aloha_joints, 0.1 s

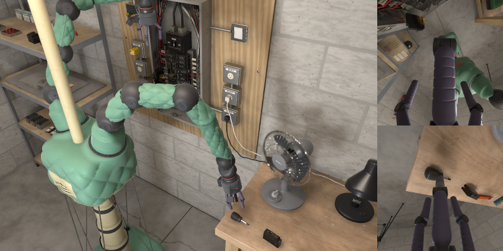R joints 67 27 30 86 -72 14 -59, 227 -682 106, 0 -27 -96, 87 -48 14, 48. L joints -34 32 -9 78 -17 90 35, 495 -14 640, 0 0 -100, 0 -100 0, 102. Torso joints 480. Camera -624 -1066 1231, 65 48 -60, 58 -82 -3
[-0.592, 0.567, -0.160, 1.356, -0.289, 1.579, 0.619, 1.00, 1.175, 0.464, 0.521, 1.494, -1.263, 0.238, -1.036, 0.47, 0.480]

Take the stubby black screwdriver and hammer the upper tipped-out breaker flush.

[-0.592, 0.568, -0.160, 1.355, -0.289, 1.580, 0.619, 1.00, 1.199, 0.603, 0.517, 1.362, -1.285, 0.222, -1.033, 0.47, 0.480]
